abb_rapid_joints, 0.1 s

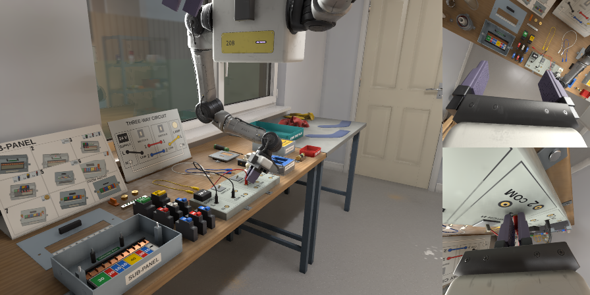R joints -11 7 -87 85 -41 -96 125, 52 8 854, 50 -29 -82, 54 84 3, 10. L joints 104 35 -84 112 -76 71 4, 468 40 1447, 12 -43 -89, -96 -27 0, 94. Torso joints 769. Base. Camera 1057 553 1336, -79 -54 -29, -56 83 0
T_ROB_R: MoveAbsJ [-10.9,7.5,-87.5,84.7,-41.0,-95.6,125.2], vmax, fine, tool0;
T_ROB_R: g_MoveTo 10.3;
T_ROB_L: MoveAbsJ [103.7,35.0,-84.4,111.9,-76.1,71.4,4.2], vmax, fine, tool0;
T_ROB_L: g_MoveTo 94.0;
Set_torso [768.7];
Set_base [0.0,0.0,0.0];

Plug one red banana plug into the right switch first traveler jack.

T_ROB_R: MoveAbsJ [-10.9,7.4,-86.9,83.4,-39.7,-93.8,125.5], vmax, fine, tool0;
T_ROB_R: g_MoveTo 0.0;
T_ROB_L: MoveAbsJ [103.8,35.0,-84.3,112.0,-76.0,71.5,4.2], vmax, fine, tool0;
Set_torso [767.8];
Set_base [-0.2,0.0,0.0];
